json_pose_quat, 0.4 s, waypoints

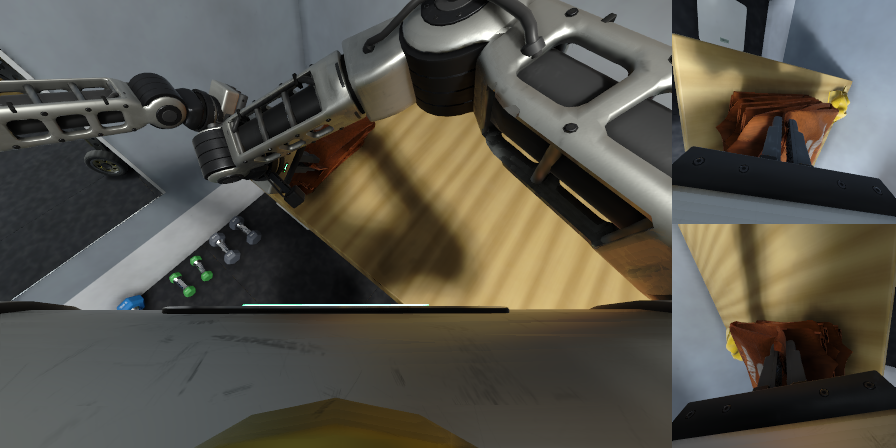R 436 52 933, 54 -48 -69, -52 46 -72, 8. L 544 174 934, 54 -48 -69, 52 -46 72, 8. Base. Head 0 64. Camera 102 0 1325, 44 0 -90, 0 -100 0
{"right": {"position": [0.436, 0.052, 0.933], "rotation": [0.161, -0.375, 0.840, -0.358], "gripper": 0.008}, "left": {"position": [0.544, 0.174, 0.934], "rotation": [0.357, 0.839, 0.378, 0.160], "gripper": 0.008}, "base": [0.000, 0.000, 0.000], "head": [-0.001, 1.119]}

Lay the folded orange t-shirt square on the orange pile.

{"right": {"position": [0.436, 0.052, 0.934], "rotation": [0.160, -0.376, 0.839, -0.358], "gripper": 0.004}, "left": {"rotation": [0.356, 0.839, 0.379, 0.160], "gripper": 0.007}}
